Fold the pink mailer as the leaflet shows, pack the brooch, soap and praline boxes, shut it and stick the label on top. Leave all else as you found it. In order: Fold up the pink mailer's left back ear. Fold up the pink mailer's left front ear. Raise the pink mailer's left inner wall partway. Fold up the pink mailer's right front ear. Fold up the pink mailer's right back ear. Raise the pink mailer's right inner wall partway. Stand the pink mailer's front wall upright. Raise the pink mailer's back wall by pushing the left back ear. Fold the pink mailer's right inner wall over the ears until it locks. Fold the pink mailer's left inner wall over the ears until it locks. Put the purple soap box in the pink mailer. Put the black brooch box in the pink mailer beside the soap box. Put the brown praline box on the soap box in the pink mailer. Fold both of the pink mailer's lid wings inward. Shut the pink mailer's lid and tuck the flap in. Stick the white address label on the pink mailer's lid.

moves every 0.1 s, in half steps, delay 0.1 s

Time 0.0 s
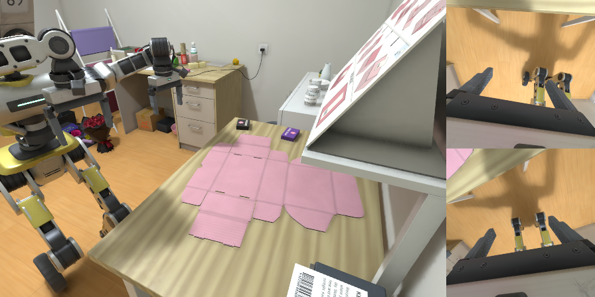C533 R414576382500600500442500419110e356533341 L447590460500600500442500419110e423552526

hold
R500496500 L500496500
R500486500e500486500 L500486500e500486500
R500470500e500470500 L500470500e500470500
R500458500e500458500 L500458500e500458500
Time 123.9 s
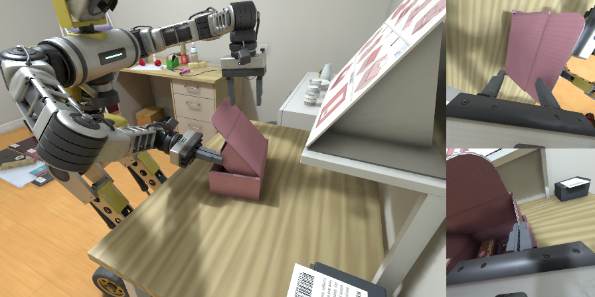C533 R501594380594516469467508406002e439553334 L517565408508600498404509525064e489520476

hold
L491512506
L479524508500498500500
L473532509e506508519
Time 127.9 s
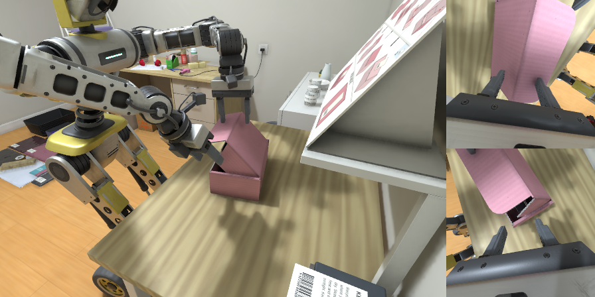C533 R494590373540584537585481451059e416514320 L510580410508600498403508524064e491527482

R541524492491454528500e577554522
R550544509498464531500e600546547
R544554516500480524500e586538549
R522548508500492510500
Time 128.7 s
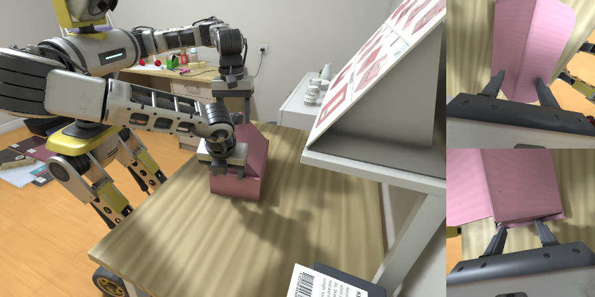C533 R504603375510590542597500476059e436527329 L510580410508600498403508524064e491526482

R500518498
hold
hold
hold
L506514499499500496500
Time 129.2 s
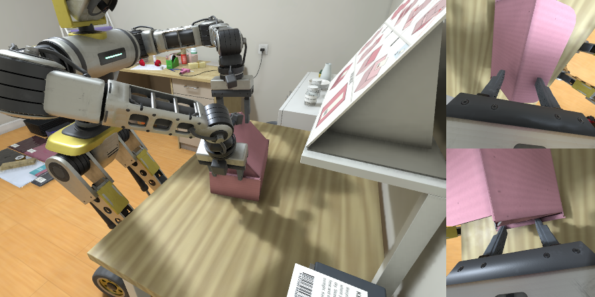C533 R504603375511590542597500476059e435528328 L510580410508600498403509524064e491526482

L508524497499500494500
L509528496499500494500
L511526496499500492500
L517528495495500483500
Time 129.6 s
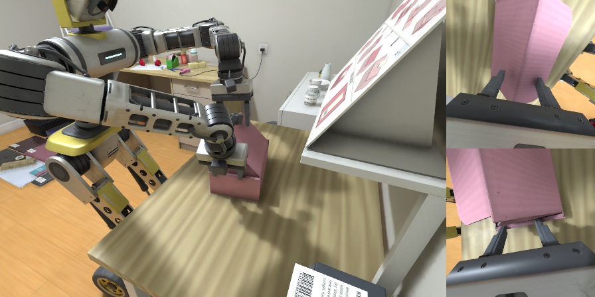C533 R504603375511590542597500476059e435528328 L510584410512599497404512524064e491529482

L519530494493500475497
L515526495493498473500e501494514
L510522498493498473500e500492512
L504520499494500477496
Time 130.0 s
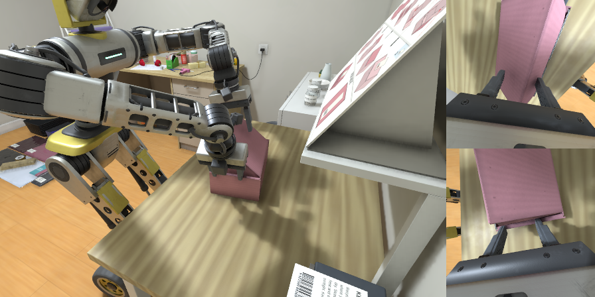C533 R504603375511590542597500476059e435528328 L513588409528596493407529523064e492528485

L498522500495500483500
L496522501497500484500
L494522501497500484497
L492522501497500486500
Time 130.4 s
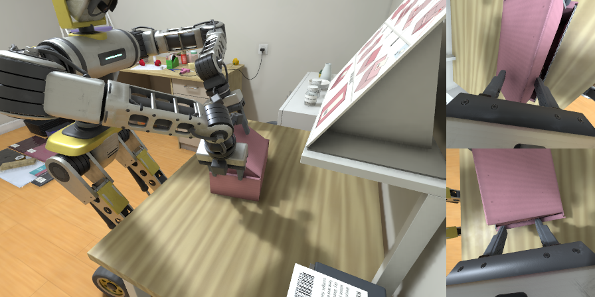C533 R504603375511590542597500476059e435528328 L511592409540591490412541522058e492529486

L492524503496500489500
L492524503498500488497
L492524503498500490500
L492518503
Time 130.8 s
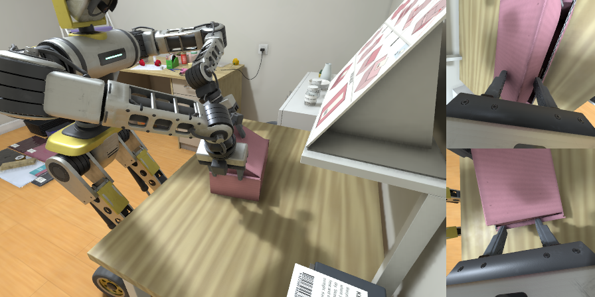C533 R504603375511590542597500476059e435528328 L509596410549586488416550521056e492531486

L496510501500500500500
hold
hold
L491510504506500521500
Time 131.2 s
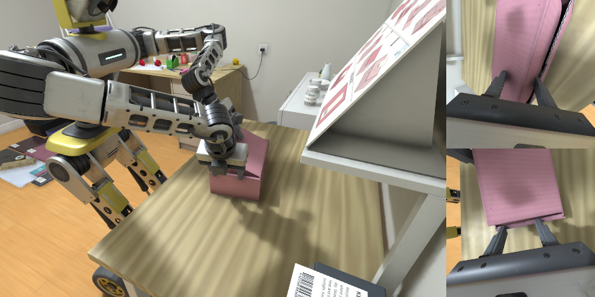C533 R504603375511590542597500476059e435528328 L508598410550585487417552521056e492531486

L483518505512500541508
L483522505510500543500
L490522502508500533500
L494520501506500521500
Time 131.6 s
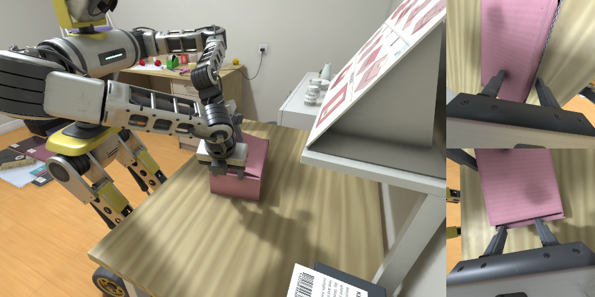C533 R504603375511590542597500476059e435528328 L506601411529596493407530523064e492534485

L496516501
L498514500501500506500
L498514500501500506500
L500516498
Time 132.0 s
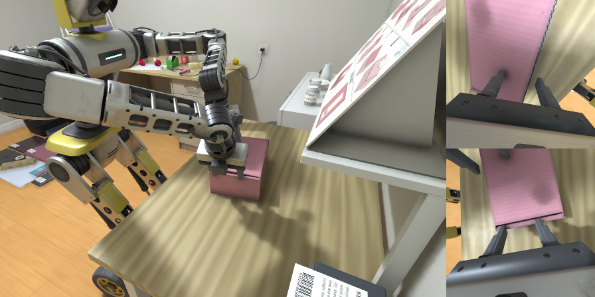C533 R504603375511590542597500476059e435528328 L505603411522597494405522524064e492536485

L500520498
L500514500500500502500
L500512500
hold
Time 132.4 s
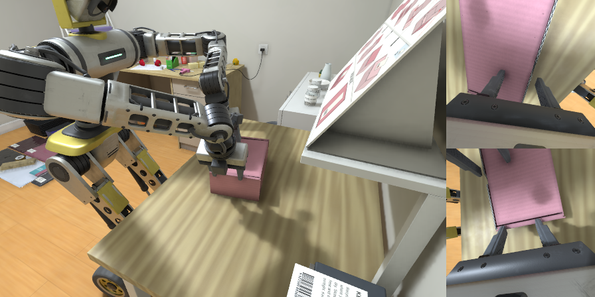C533 R504603375511590542597500476059e435528328 L505605411522597494405522523064e492537485

hold
R501490494498500500471 L502480500
R503464483498502498500e487476494 L507452503499500504500e503468514
R507444452501506486500e461474475 L520442511492502501500
R508444419501508471500e431484456 L530456519486502501500
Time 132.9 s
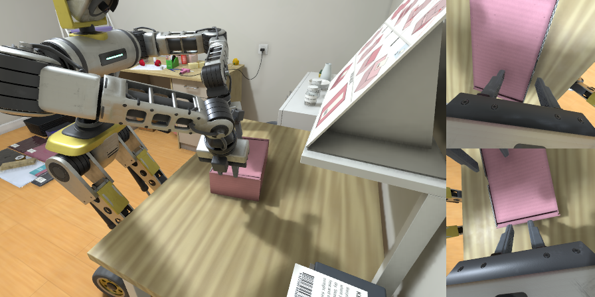C533 R505596370515590542597496474030e432525326 L507597412520598492405522523064e492532488

R509466395493510461500e420496452 L539470521484502501500
R513484384483510454500e417504456 L541474523484502501460
R515500381474510450500e422512463 L541474523482502501460
R519508381470510447500e425524469 L541474523482502501460
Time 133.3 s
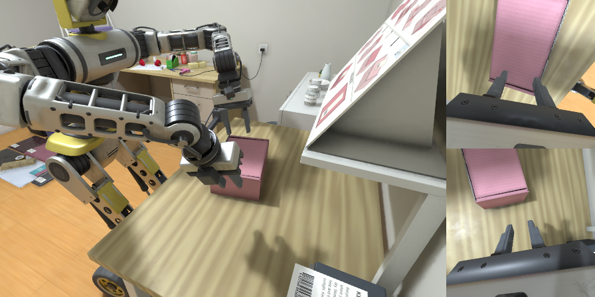C533 R508592345547583530588462470030e414525316 L515591417519596479405524522024e492532499

R522514386469508445500e434536475 L541476525484502501476
R522518390469506445500 L539476521484500501500
R524522396469504443500 L525486514490500500500
R527522402469504443500
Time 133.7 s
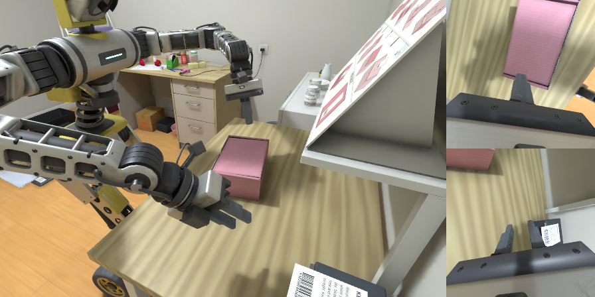C533 R513595322579561510562424480030e403533313 L523586422519593469405526520000e491533507

R530524411473500442500e504556501 Le502500500
R535526422477496441500e528564509
R536526443484494446500e548564518
R535520459491494453500
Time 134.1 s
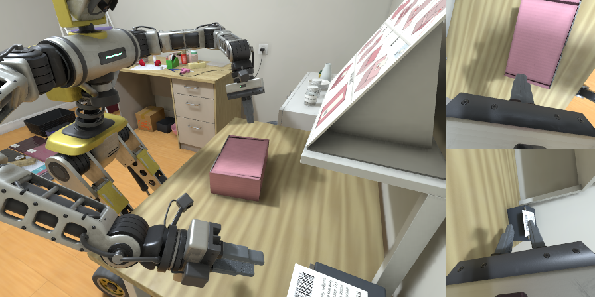C533 R519600305597525505525403496030e408545314 L523586421519593469405526520000e491533507

R531516478498494466500 L500500500
R524510489502496475500
R514504497501498486500
hold
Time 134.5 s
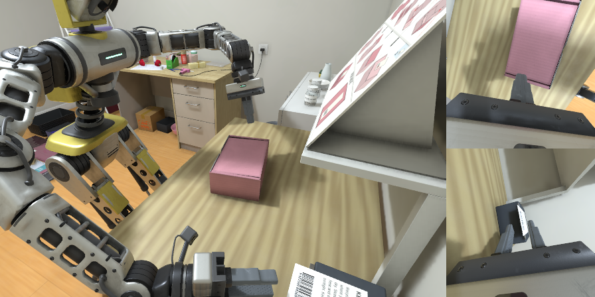C533 R524603302599506509506400497030e417555319 L523586421519593469405526520000e491533507

hold
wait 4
L498502500
hold
hold
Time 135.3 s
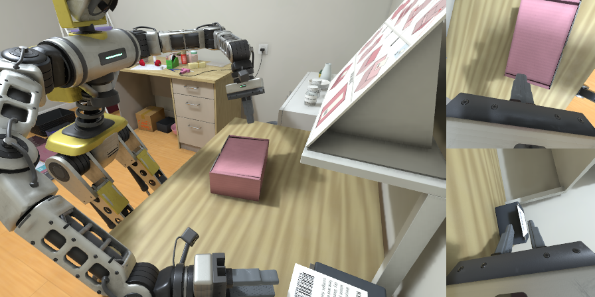C533 R524603302600505508506400497030e417555319 L523586421519593469405526520000e491533507

hold
R525502502500500498500
R548502505499502496500
R546504508497502496500
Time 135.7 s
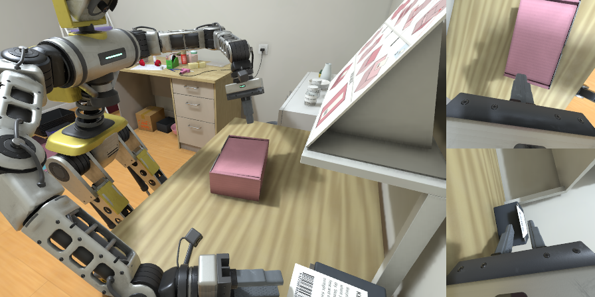C533 R529603303600504508504400498030e422557322 L523586422519593469405526520000e491533507

R527502501
R512500500
hold
R500500500
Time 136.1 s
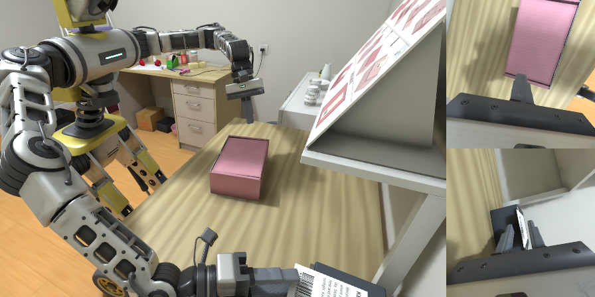C533 R533603303600503507503400499030e426559325 L523586422519593469405526520000e491533507

R498500498500500500470
hold
R500500500
hold
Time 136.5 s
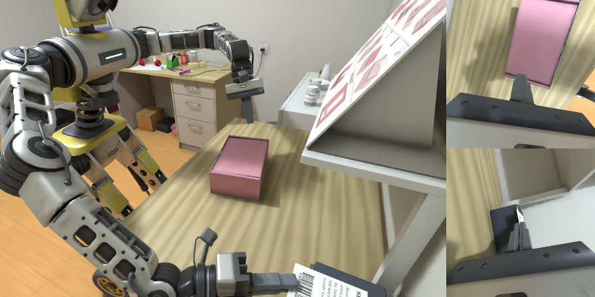C533 R533603303600503507503400499000e426559325 L523586422519593469405526520000e491533507

hold
hold
R500484500503500506500
R500464500504500509500
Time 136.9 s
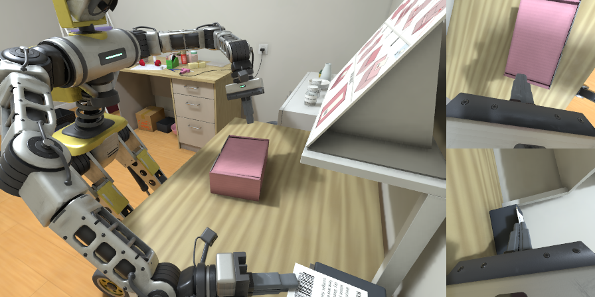C533 R533602303600504508504400498000e425558324 L523586421519593469405526520000e491533507

R498444502
R494438503e473452474
R494438513500500498500
R491446528501500496500
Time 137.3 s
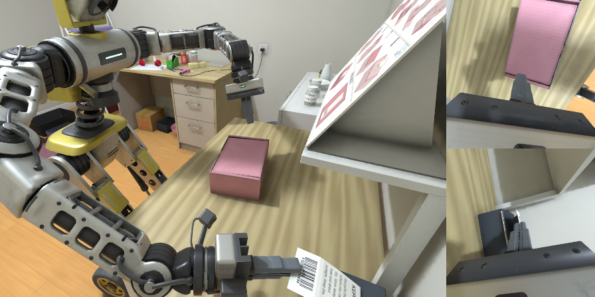C533 R532589304600506507507400497000e419548318 L523586422519593469405526520000e491533507

R482466558503498495500
R473484584504498497500
R469496597504496497500e457506488
R469498599504494497500e474504493
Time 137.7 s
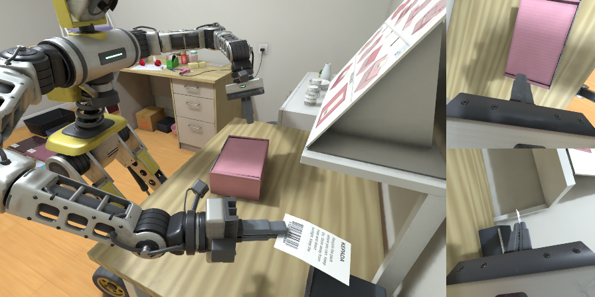C533 R527585320600504509504400494000e409548315 L523586422519593469405526520000e491533507

R471498599502494500500e483500495
R471498599500494500500
R471498599500492500500
R471500599500490500500
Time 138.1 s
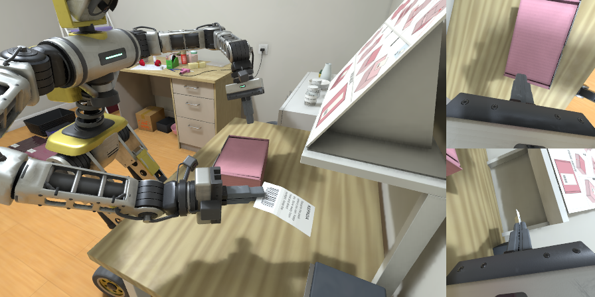C533 R521584342599503513504400493000e406548314 L523586422519593469405526520000e491533507

R472502601500490500500
R472502601498492500500
R471502599498492500500
R471502599498490502500
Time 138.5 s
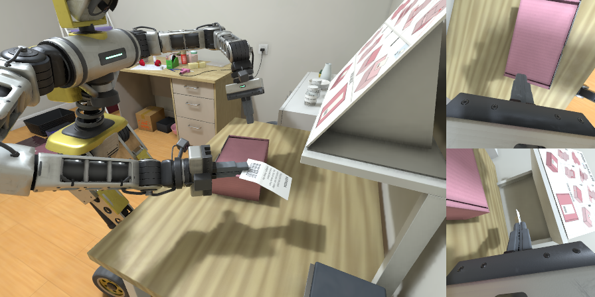C533 R514584363598504519505400494000e408550315 L523586422519593469405526520000e491533507

R471504599498490502500
R473502598498492502500e541504515
R473504598498492502500
R475504594496494503500
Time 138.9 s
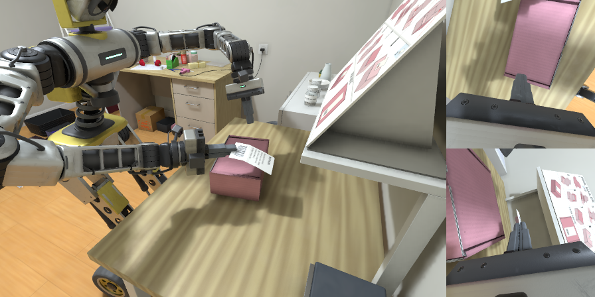C533 R508585385596506526507400496000e417551318 L523586422519593469405526520000e491533507

R478506579497496505500
R483504560
R490502532500498502500
hold
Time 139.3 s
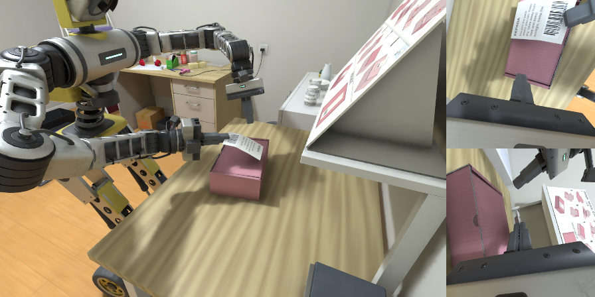C533 R504586398596509527510401497000e424554322 L523586422519593469405526520000e491533507

hold
hold
hold
hold
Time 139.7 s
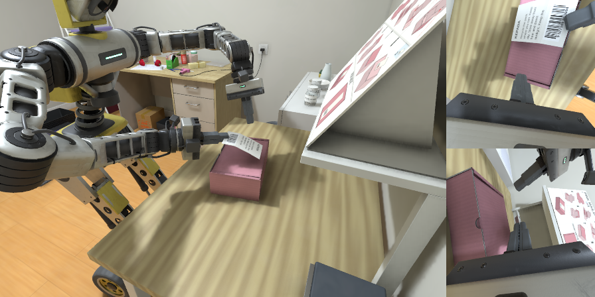C533 R504586398596509528510401497000e424554322 L523586422519593469405526520000e491533507

R502500500
hold
R502498500
hold
R500500500
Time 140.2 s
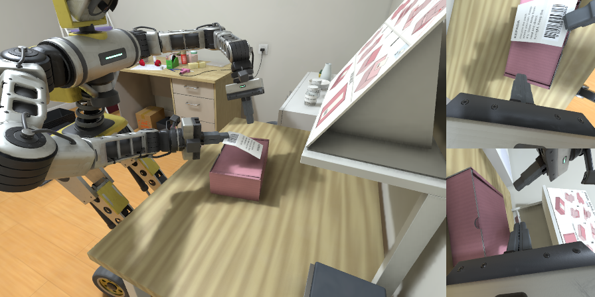C533 R505586398596509528510401497000e424554322 L523586422519593469405526520000e491533507

R500504500500500502500 L501500494
R502518500502500510500 L506504464
R502530498503500518500 L510510435
R502536498505498517500 L512512421
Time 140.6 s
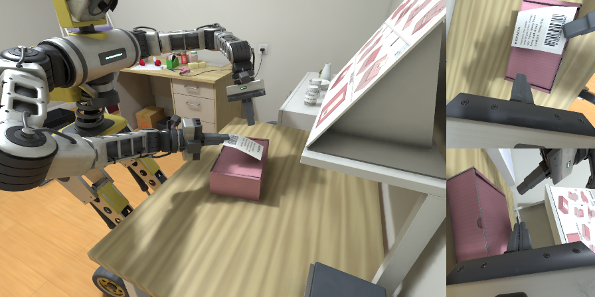C533 R505589398595515528517402496000e424553322 L524587414519593469405526520000e492534500

R500534498505498515500 L511512419502500500500
R496530501503500514500 L512512421
R494524501502500510500 L513514424e493506416
R496514503 L509524439500498498500e490508433
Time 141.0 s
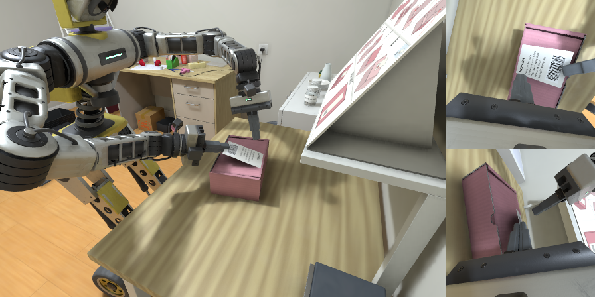C533 R504596398593523529526404493000e425553323 L526590397518594470405525520000e492536481

L506536454
L502548475
L500548488
L499536496
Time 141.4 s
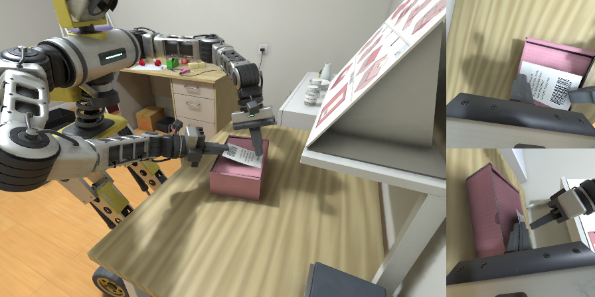C533 R504596398593524529527404493000e425554323 L527599391519594471405525520000e490541473

R500500498 L500520498
L502516502
L502518502
hold
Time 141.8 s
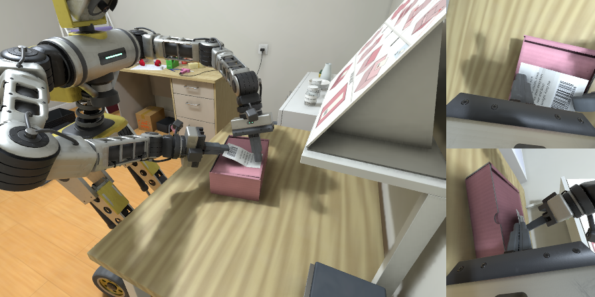C533 R505596398593524529527404494000e425554323 L527601390519593470405526520000e490542473

R498500500500500500512
hold
hold
hold
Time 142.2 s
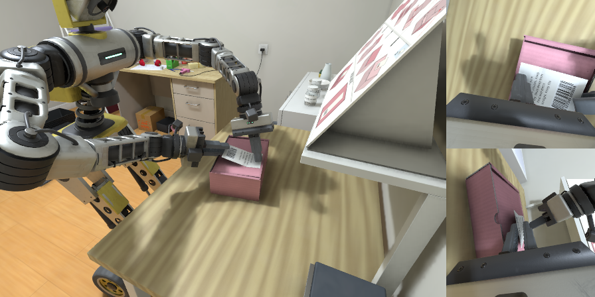C533 R504596398593524529527404494012e425554323 L527601390520593470406526520000e490542473

R500500498
R484498493
R469494487
R464492480
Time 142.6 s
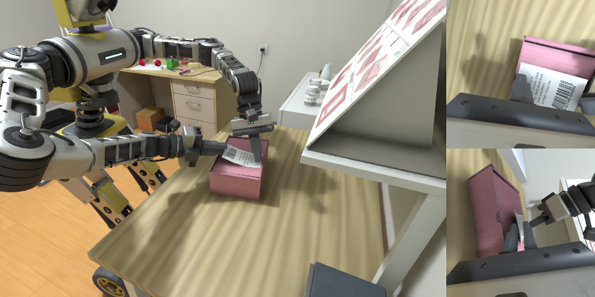C533 R500595397593524529526404494012e422553321 L527601390520593470406526520000e490542473

R469494473
R482498457
R500504443
R522514455
